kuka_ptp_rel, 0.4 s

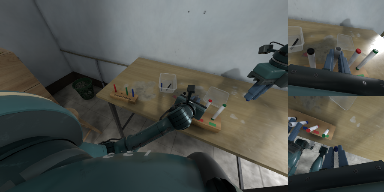R joints 108 37 -100 86 -76 92 -166, 513 -189 222, -1 0 -100, 56 -83 0, 12. L joints 16 0 -43 112 -24 -62 31, 514 -30 124, 91 -24 -34, -26 -97 0, 13. Torso joints 286. Base. Camera 101 36 495, 62 31 -72, 45 -89 0

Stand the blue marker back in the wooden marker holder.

R: PTP_REL {A1 -0.06, A2 0.01, A3 -0.03, A4 0.02, A5 -0.04, A6 -0.07, A7 0.01}
R: GRIP(0.0)
L: PTP_REL {A1 -0.27, A2 0.78, A3 -0.58, A4 -0.93, A5 -0.58, A6 1.23, A7 1.50}
L: GRIP(0.2)
